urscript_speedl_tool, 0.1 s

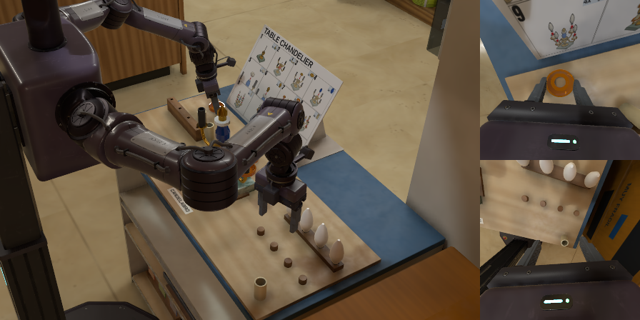R 99 1013 1053, 0 100 0, 77 0 -63, 78. L -69 1193 1788, 21 98 5, 20 0 -98, 51. Base. Camera 2022, 1 62 78, 100 -1 0

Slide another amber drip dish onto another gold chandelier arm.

speedl(in_tool([0.000, 0.000, 0.000, 0.00, 0.00, 0.00]), a=5) # right
rq_move(75) # right
speedl(in_tool([0.017, 0.003, -0.107, 0.00, 0.00, 0.00]), a=5) # left
rq_move(159) # left
set_base([0.000, 0.000, 0.00])
